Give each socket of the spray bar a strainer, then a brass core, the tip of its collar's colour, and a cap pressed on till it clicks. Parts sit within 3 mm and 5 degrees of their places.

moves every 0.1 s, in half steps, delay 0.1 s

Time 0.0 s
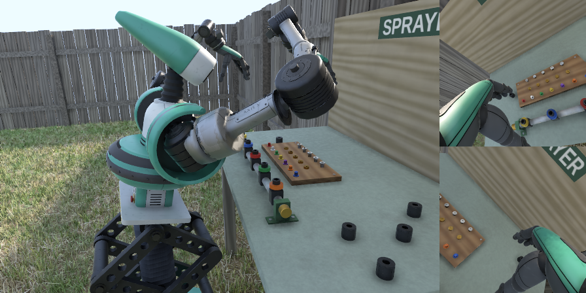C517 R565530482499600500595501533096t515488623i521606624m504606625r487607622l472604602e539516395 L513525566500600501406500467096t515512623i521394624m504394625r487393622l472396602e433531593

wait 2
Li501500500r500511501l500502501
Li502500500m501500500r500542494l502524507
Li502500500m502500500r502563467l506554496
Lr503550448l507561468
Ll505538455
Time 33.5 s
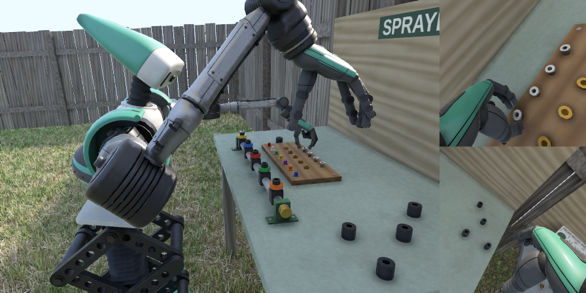C517 R543530380500600500599500511096t515488623i521606624m504606625r487607622l472604602e466539344 L590606573501600500404501528030t515475624i523430625m506430625r490460567l478461560e484557573

L500502500t500496500m500504500
Lt500496500i500505500m500504500
Lt500496500i500505500m500504500
Lt500496500i500505500m500504500
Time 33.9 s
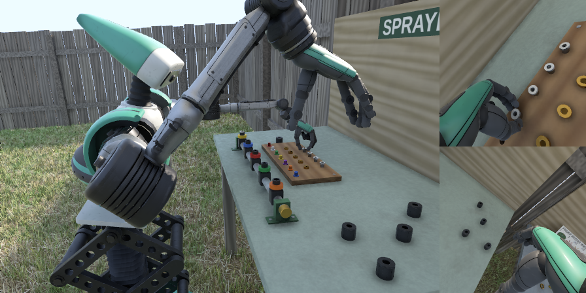C517 R543530380500600500599500511096t515488623i521606624m504606625r487607622l472604602e466539344 L590607573501600500404501528020t516470625i524436625m506435625r490460567l478461560e484558572

Lt499495500i500505500m500504500
Lt499500500i500501500m500505500
Lt500496498i500501499m500501499r500500499l501500499
Lt501493498i499502499m500501499r500500497l501500497
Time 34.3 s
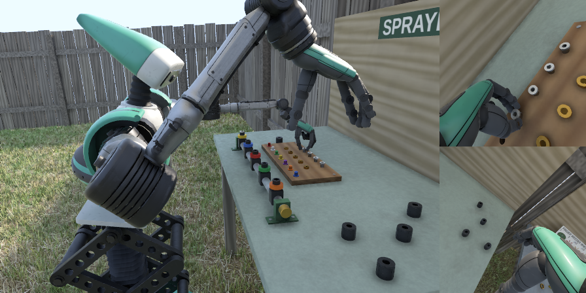C517 R543530380500600500599500511096t515488623i521606624m504606625r487607622l472604602e466539344 L590607573501600500404501528016t515470625i524439626m506438626r490460567l478461560e484558572

L500496500t501494498i500501499m500500499
L500488500t501495499i500503499m500502499r500500497l500500497
L500478500m500503499r500500497l500499498
L498472501r500499498
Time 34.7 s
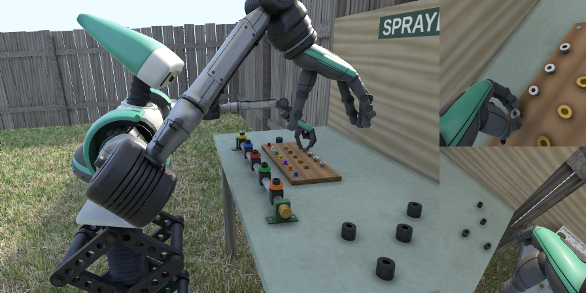C517 R543530380500600500599500511096t515488623i521606624m504606625r487607622l472604602e466539344 L590606573501600500404501528015t515468624i524439625m507437625r490460563l479461556e484558572

L492464498
L482454495500502500500
L460444491500506500500
L436438488498506501500t501494499r500499499l500500499
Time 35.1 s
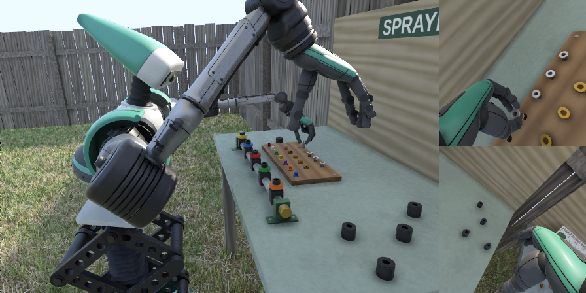C517 R543530380500600500599500511096t515488623i521606624m504606625r487607622l472604602e466539344 L588598573501600500404501529015t515468624i524440625m507437625r490459562l479460556e482555575

L417444485499506503500
L407450482499506503500r499499498
L403458479498508501500t501493498e412482549
L400464479498508501500l500499499e416484541
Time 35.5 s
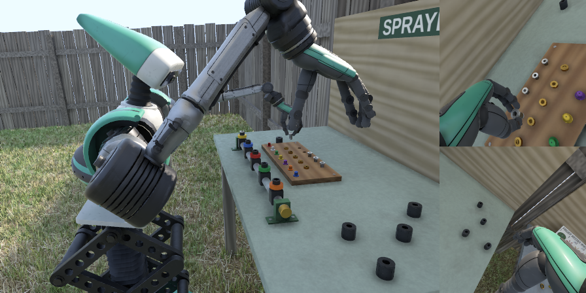C517 R543530380500600500599500511096t515488623i521606624m504606625r487607622l472604602e466539344 L571587570501600501406500533014t516468625i524440625m507437625r490458560l479460555e468552586

L398470478498508501500m499503499r500500499
L398474478499506503500
L396480480498506504500
L398484478497508502500
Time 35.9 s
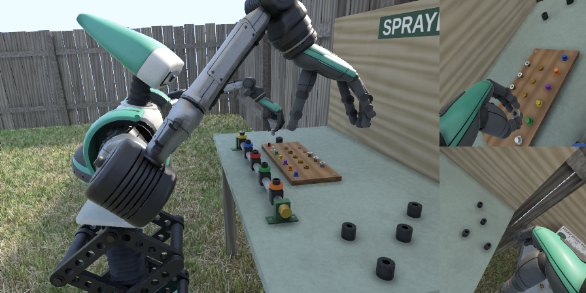C517 R543530380500600500599500511096t515488623i521606624m504606625r487607622l472604602e466539344 L550581566501600501407500537014t516467624i524439625m506437625r490458559l478459554e450550593

L399490480498508501500
L404494481499506503500
L424502485499506503500
L446506489
